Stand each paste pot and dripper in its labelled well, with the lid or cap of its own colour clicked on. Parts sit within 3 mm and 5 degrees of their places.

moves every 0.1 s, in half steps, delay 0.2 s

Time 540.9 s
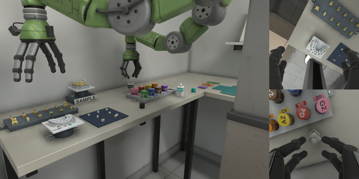C515 R494551516500600500412500453034t519475646i518525647m482525647r482475647e548503463 L430525388501600500523500597126t518574647i518426647m482426647r482574647e499486364

R501548498t500505500i500494500m500495500r500506500
R500528500t500505500i500494500m500495500r500506500
R502510499t500505500i500494500m500495500r500506500
Rt500505500i500494500m500495500r500506500
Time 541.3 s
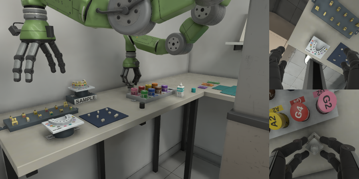C515 R494562516500600500412500452024t519480646i518520647m482521647r482481647e549504462 L430525388501600500523500597126t518574647i518426647m482426647r482574647e499486363

Rt500505500i500494500m500495500r500506500
Rt500505500i500498500m500495500
Rt500499500i500499499m500495500r500501499
Rt500505497i500489495m500492496r500510495
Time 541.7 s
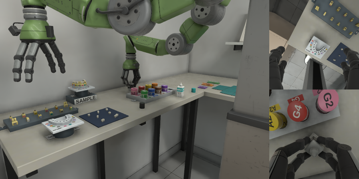C515 R494564516500600500412500452013t519485647i518514647m482515647r482487647e549505462 L430525388501600500523500597126t518574647i518426647m482426647r482574647e499486363

Rt500511495i500480491m500485492r500518491
Ri500482492m500486493
Ri500484493r500517493
R504498501
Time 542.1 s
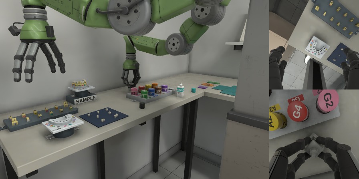C515 R494564516500600500412500452010t519487646i518512646m482512646r482488646e549505462 L430525388501600500523500597126t518574647i518426647m482426647r482574647e499486364

Ri500484493
hold
hold
R502478499
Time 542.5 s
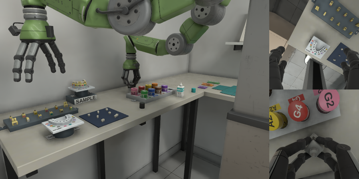C515 R494564516500600500412500452009t519487646i518512646m482512645r482489646e549505462 L430525388501600500523500597126t518574647i518426647m482426647r482574647e499486363

R504454499
R520430501t499511495i500483492m500486494r500517492
R541418502500502500500t499512494i500481491m500484493r500520491
R565434503498514499500t499514494i500478490m500482492r500522490
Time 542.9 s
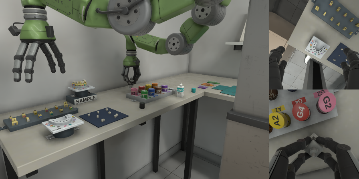C515 R494557516500600500412500452009t519487646i518512646m482512645r482489646e549504462 L430525388501600500523500597126t518574647i518426647m482426647r482574647e499486363

R585460506498526499500t500514493i500477489m500481491r500523489
R601484508499530498500r500522489
R610496508499528498500
R613500509498526499500
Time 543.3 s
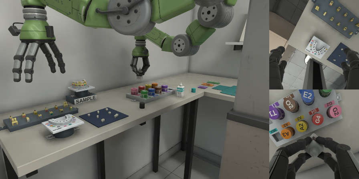C515 R509545517499600500407499464008t519488645i518512646m482512645r482490646e556506461 L430525388501600500523500597126t518574647i518426647m482426647r482574647e499486363

R615500510501526498500
R614500507501528498500
R610504506499528498500
R598520505499524498500
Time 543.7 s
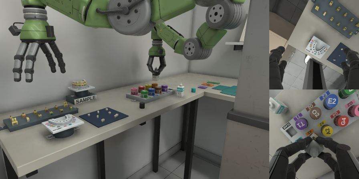C515 R533545519499600501401499483008t519488645i518512646m482512645r482490646e568509456 L430525388501600500523500597126t518574647i518426647m482426647r482574647e499486364

R579536506501518498500
R547544504501510498500
R516544500t499511495i500481491m500484493r500519491
R502528499t499510496i500483492m500486494r500517492
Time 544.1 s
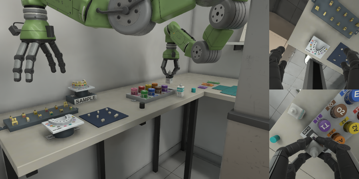C515 R552550521499600500400499499008t519488645i518512646m482512645r482490646e576512452 L430525388501600500523500597126t518574647i518426647m482426647r482574647e499486364

Rt499511495i500480491m500484493r500519491
Rt499510496i500483493m500486494r500517493
Rt499509496i500484493m500487495r500516493
hold
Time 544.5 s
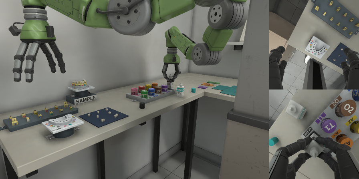C515 R553556521500600500400500500008t519488646i518512646m482512646r482490646e576514451 L430525388501600500523500597126t518574647i518426647m482426647r482574647e499486364

hold
R501500496500506500500
R501502496500510500500
R501506496500508500500
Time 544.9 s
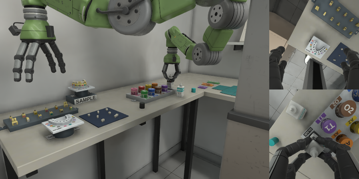C515 R553555521500600500400500500008t519488646i518512646m482512646r482489646e576514450 L430525388501600500523500597126t518574647i518426647m482426647r482574647e499486364

R501508496500504500500
R501516498
R501522498
R502522499
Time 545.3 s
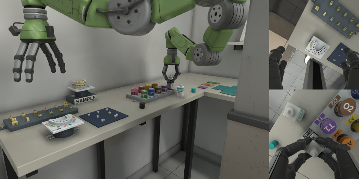C515 R553557520500600500400500505008t519488646i518512646m482512646r482489646e577515450 L430525388501600500523500597126t518574647i518426647m482426647r482574647e499486364

R502522499t500511496i500483493m500485494r500517492
R501514498
R501506496t500512494i500481491m500483492r500519490
Rt499509496i500483493m500487494r500516493
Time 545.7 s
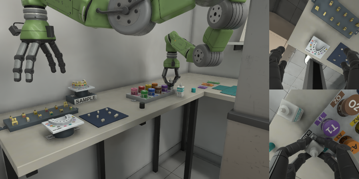C515 R553562520500600500400500505008t519488646i518512646m482512646r482489646e577516449 L430525388501600500523500597126t518574647i518426647m482426647r482574647e499486364

hold
R502500499t499510495i500482492m500485493r500517492
Rt500512495i500480491m500483493r500519491
Rt500509496i500484493m500486494r500515493
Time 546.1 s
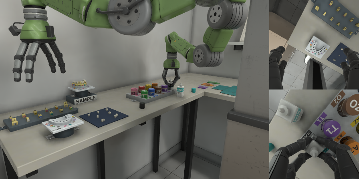C515 R553563520500600500400500505008t519488646i518512646m482512646r482490646e577516449 L430525388501600500523500597126t518574647i518426647m482426647r482574647e499486364

Rt500503499i500494498m500495498r500505498
Rt500499500i500501500m500501500r500499500
Rt500499500i500501500m500501500r500499500
R501500498t500498500i500502500m500502500r500498500
Rt500498500i500502500m500502500r500498500
Rt499494500i500507500m500506500r500493500
Rt499491500i500510500m500510500r500488500
Rt500494501i500508500m500508501
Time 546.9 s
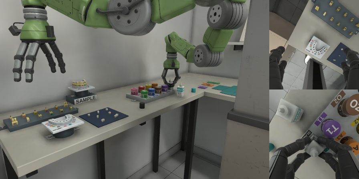C515 R553563520500600500400500505015t519485646i518515647m482515646r482486647e577516449 L430525388501600500523500597126t518574647i518426647m482426647r482574647e499486364

Ri500504500m500504501r500495500
Rt500499500
Rr500501500
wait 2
R502482499t500498500i500502500m500502500r500498500
R503464497
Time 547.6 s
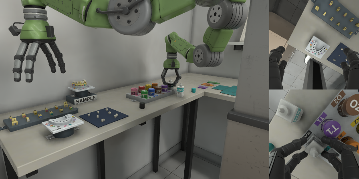C515 R553563520500600500400500505031t518477646i518523647m482523647r482477647e577516449 L430525388501600500523500597126t518574647i518426647m482426647r482574647e499486364

R508448486i500501500
R516438471500498500500
R526450455500486500500
R532470442498474499500
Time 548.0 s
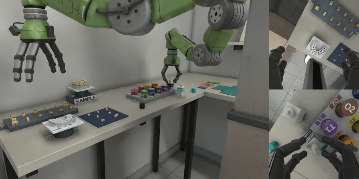C515 R553556519500600500400500505034t518475646i518525647m482525647r482475647e577515449 L430525388501600500523500597126t518574647i518426647m482426647r482574647e499486364

R539488432498470499500
R540498428498472499500
R530506448498482499500
R516510471500490500500
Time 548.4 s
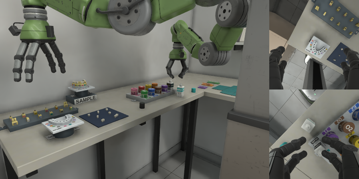C515 R560549508500600501401500489034t518475646i518525647m482525647r482475647e581514438 L430525388501600500523500597126t518574647i518426647m482426647r482574647e499486364

R507510487
Re505468489
hold
Re503466495
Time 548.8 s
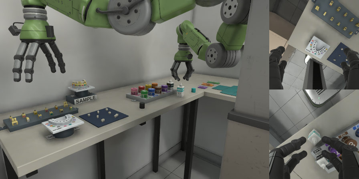C515 R564550500500600501402500480034t518475646i518525647m482525647r482475647e583514430 L430525387501600500523500597126t518574647i518426647m482426647r482574647e499486364

hold
hold
R499520498500498500500
R498544499t500502500i500497500m500496500r500503500
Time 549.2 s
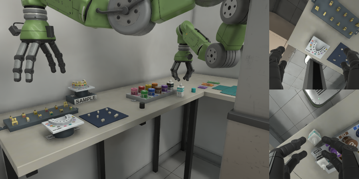C515 R564550500500600500402500480034t518475646i518525647m482525647r482475647e583514430 L430525388501600500523500597126t518574647i518426647m482426647r482574647e499486364

R500556500t500504500i500494500m500494500r500505500
R501556498t500504500r500505500
R501538498t500504500i500494500m500494500r500505500
R502518499t500504500i500494500m500494500r500505500
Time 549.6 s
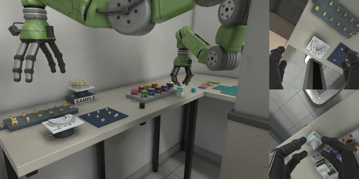C515 R564558500500600500402500479030t518477646i518523647m482522647r482477647e584517429 L430525388501600500523500597126t518574647i518426647m482426647r482574647e499486364

Rt500504500i500494500m500494500r500505500
Rt500504500i500494500m500494500r500505500
Rt500504500i500494499m500494499r500505500
Rt500504500r500505500
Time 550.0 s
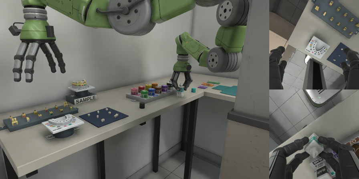C515 R564564500500600500402500479018t518482646i518516647m482516647r482483647e584518428 L430525388501600500523500597126t518574647i518426647m482426647r482574647e499486364

Rt500501500i500498499m500497499r500502499
R501500498t500506498i500489496m500489496r500510496
Rt500512494i500481491m500481491r500518491
R502496499t500515493i500477488m500476488r500523489
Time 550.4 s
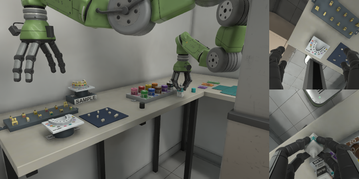C515 R563564500500600500402500479012t518485647i518513647m482513647r482486647e584518428 L430525388501600500523500597126t518574647i518426647m482426647r482574647e499486364

R502480499m500478489
R501460498i500479490
R501434498m500480490
R499414502
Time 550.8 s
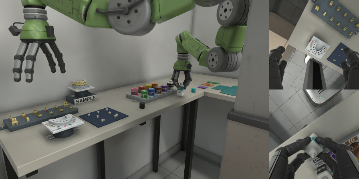C515 R564561500500600500402500479008t519487646i518510646m482510646r482487646e584518428 L430525388501600500523500597126t518574647i518426647m482426647r482574647e499486364

R490414514498502499500
R480424530498504499500
R463454552500508500500e480448559
R448482573502514501500
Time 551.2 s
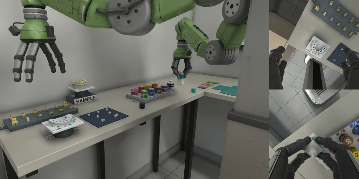C515 R562544502500600500402500480008t519487646i518510646m482510646r482487646e583511432 L430525388501600500523500597126t518574647i518426647m482426647r482574647e499486364

R440496586501516502500
R440500587499516502500
R440500586502516501500
R442506578504516501500
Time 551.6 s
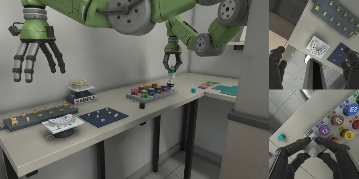C515 R551541518500600499400500490008t519487646i518510646m482510646r482487646e577505448 L430525388501600500523500597126t518574647i518426647m482426647r482574647e499486364

R459534553503512503500
R478564529
R493564513
R499546502
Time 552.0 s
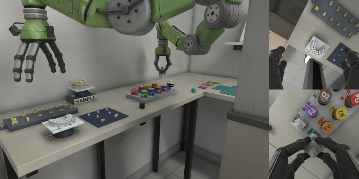C515 R540547532500600498400500500008t519487646i518510646m482510646r482487646e569504464 L430525388501600500523500597126t518574647i518426647m482426647r482574647e499486364

R502522499
R501506498502500501500
hold
hold
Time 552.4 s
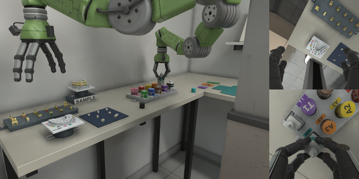C515 R540555533500600500400500500008t519487646i518510646m482510646r482487646e569508463 L430525388501600500523500597126t518574647i518426647m482426647r482574647e499486363

R500504500
R498510499
R498518499
R501522498
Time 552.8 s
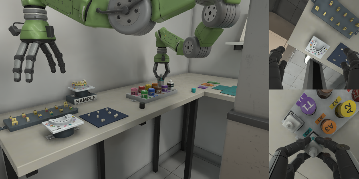C515 R540557533500600500400500500008t519487646i518510646m482510646r482487646e569508463 L430525388501600500523500597126t518574647i518426647m482426647r482574647e499486364

R501522498
R501520498
R501512498
R502506499
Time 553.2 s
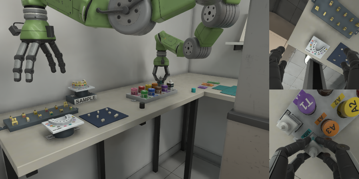C515 R539561533500600500400500500008t519487646i518510646m482510646r482487646e569509463 L430525388501600500523500597126t518574647i518426647m482426647r482574647e499486363

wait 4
Rt500507497i500489496m500490496r500511496
Rt500499500i500499500m500499500r500501500
Ri500501500m500501500r500499500
Rt500499500i500501500m500501500r500499500
Rt500498500i500502500m500502500r500498500
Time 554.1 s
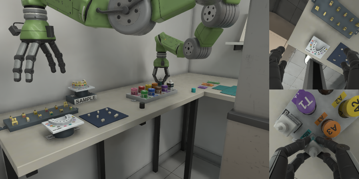C515 R539563533500600500400500500011t519485646i518512647m482511647r482486647e569509463 L430525388501600500523500597126t518574647i518426647m482426647r482574647e499486364

Rt500497500i500502500m500502500r500498500
Rt499491500i500511500m500512500r500492500
Ri500512499m500513499r500491499
Rt500496501i500509500m500509500r500494500
Ri500503500m500503500r500498500
R501498498t500501500
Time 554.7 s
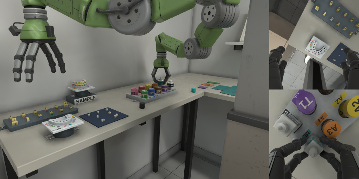C515 R539563533500600500400500500030t518476646i518522646m482522646r482478646e569509463 L430525388501600500523500597126t518574647i518426647m482426647r482574647e499486364

hold
hold
R501480496t500497500i500503500m500503500r500497500
R498458491
R493440473m500502500
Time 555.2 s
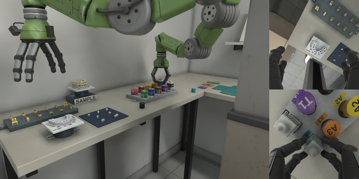C515 R539563533500600500400500500030t518477646i518523646m482523646r482477646e569509463 L430525388501600500523500597126t518574647i518426647m482426647r482574647e499486364

R486436451500498500500
R481456437500486500500
R479484432498474499500
R474506419498470499500
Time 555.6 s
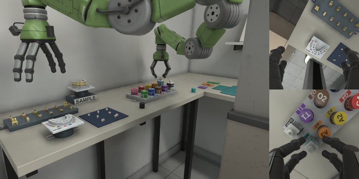C515 R537551526499600501400499498036t518474646i518526646m482526646r482474646e569508460 L430525388501600500523500597126t518574647i518426647m482426647r482574647e499486364

R469514405498470499500
R468518401498472499500
R468518401500474500500
R469518399500474500500
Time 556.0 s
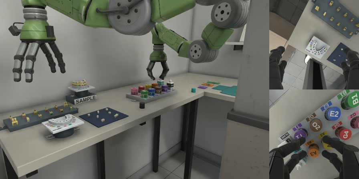C515 R531552508500600500403500476036t518474646i518526646m482526646r482474646e571511448 L430525388501600500523500597126t518574647i518426647m482426647r482574647e499486364

R469518399498472499500
R469518399498472501500
R466518400498472501500
R468518401498474501500
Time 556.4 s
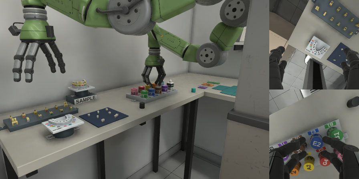C515 R523556486501600501410501457036t518474646i518526646m482526646r482474646e576514436 L430525387501600500523500597126t518574647i518426647m482426647r482574647e499486364

R468518401498474501500
R468518401499474502500
R471516407499474502500
R478512426498480501500
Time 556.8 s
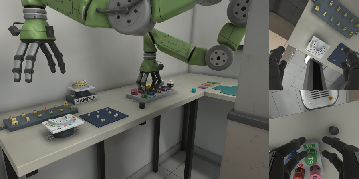C515 R516560464500600501420501439036t518474646i518526646m482526646r482474646e582516430 L430525388501600500523500597126t518574647i518426647m482426647r482574647e499486364

R484508450498486499500
R492504475
hold
R501500498
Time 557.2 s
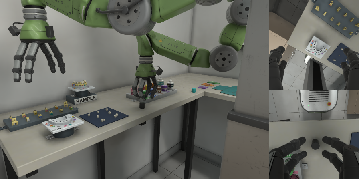C515 R511562450501600501429501429036t518474646i518526646m482526646r482474646e583516429 L430525387501600500523500597126t518574647i518426647m482426647r482574647e499486364

hold
hold
R504512499
R504528499499500502500t500503500i500498500m500498500r500502500
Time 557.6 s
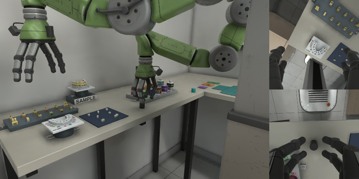C515 R511562450500600500429500429036t518474646i518526646m482526646r482474646e583516429 L430525388501600500523500597126t518574647i518426647m482426647r482574647e499486364

R504538499t500508500i500492500m500492500r500508500
R502538499t500512500i500489500m500488500r500511500
R502526499t500507500i500492500m500492500r500508500
R502512499t500503499i500495499m500495499r500505499
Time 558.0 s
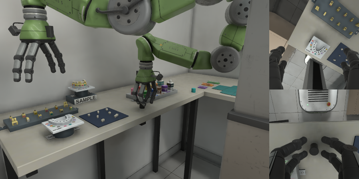C515 R511569450500600500429500429027t518479647i518522646m482522647r482478646e584517428 L430525388501600500523500597126t518574647i518426647m482426647r482574647e499486364

Rt500504497i500492496m500491496r500509496
Rt500507496i500489495m500486494r500514494
hold
R502500501t500503499
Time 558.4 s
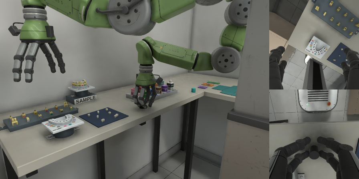C515 R511571450500600500429500429010t518487645i518513644m482518646r482482646e585518428 L430525388501600500523500597126t518574647i518426647m482426647r482574647e499486364

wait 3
R502502501
hold
hold
R502500499
hold
